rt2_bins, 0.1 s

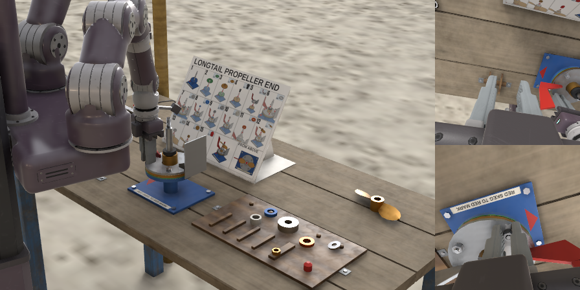R 323 179 106, 0 1 -100, -15 99 0, 14. L 401 414 307, 0 0 -100, 26 -96 0, 30. Base. Camera -368 -1420 945, 45 79 -42, 87 -50 0

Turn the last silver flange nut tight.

0 128 129 128 128 129 83 254 128 128 128 128 128 128 173 128 128 128
